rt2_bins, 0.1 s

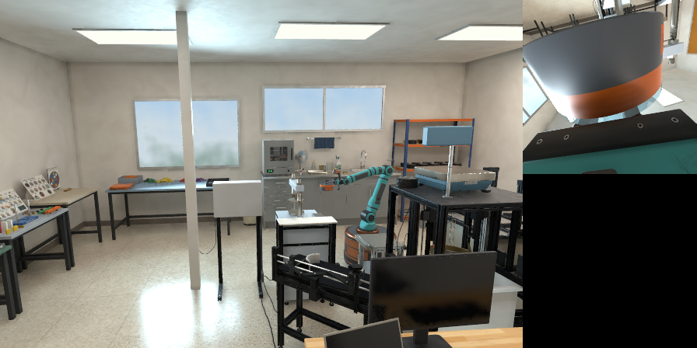R 548 -230 239, 90 -43 0, 43 90 0, 34. Base. Camera 3252 1994 897, -61 -77 -16, -78 62 -1

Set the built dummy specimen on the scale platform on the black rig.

0 128 128 128 128 128 128 191 119 148 128
